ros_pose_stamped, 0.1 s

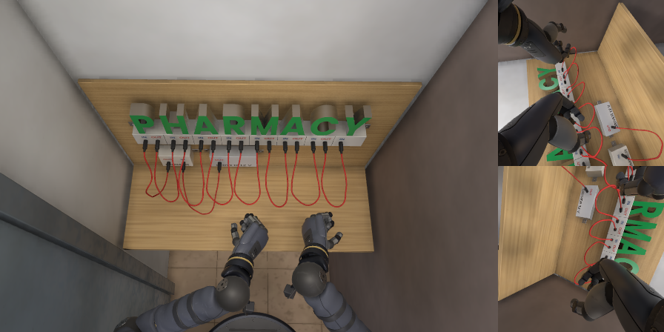R 439 -195 278, 33 -75 -57, 85 50 -17, 16, tips 15 25 124, 15 69 126, 7 43 74, -10 41 66, -21 39 59. L 443 43 294, 70 42 -57, -51 86 1, 10, tips 15 -29 125, 16 -65 125, 6 -43 74, -10 -41 66, -21 -39 60. Base. Camera 190 21 1287, 39 1 -92, 2 -100 0
right_pose: {position: {x: 0.4390, y: -0.1947, z: 0.2783}, orientation: {x: 0.402, y: 0.788, z: -0.294, w: 0.360}}
right_gripper: {position: 0.0164}
right_thumb: {thumb_x: 0.0150, thumb_y: 0.0249, thumb_z: 0.1240}
right_index: {index_x: 0.0152, index_y: 0.0693, index_z: 0.1255}
right_middle: {middle_x: 0.0066, middle_y: 0.0432, middle_z: 0.0745}
right_ring: {ring_x: -0.0097, ring_y: 0.0406, ring_z: 0.0658}
right_little: {little_x: -0.0213, little_y: 0.0393, little_z: 0.0593}
left_pose: {position: {x: 0.4433, y: 0.0434, z: 0.2936}, orientation: {x: -0.233, y: 0.855, z: 0.126, w: 0.445}}
left_gripper: {position: 0.0102}
left_thumb: {thumb_x: 0.0151, thumb_y: -0.0289, thumb_z: 0.1245}
left_index: {index_x: 0.0156, index_y: -0.0647, index_z: 0.1252}
left_middle: {middle_x: 0.0064, middle_y: -0.0434, middle_z: 0.0741}
left_ring: {ring_x: -0.0095, ring_y: -0.0407, ring_z: 0.0659}
left_little: {little_x: -0.0209, little_y: -0.0387, little_z: 0.0599}
base: {forward: 0.0000, left: 0.0000, turn_left: 0.000}

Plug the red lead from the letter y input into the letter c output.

finished: true
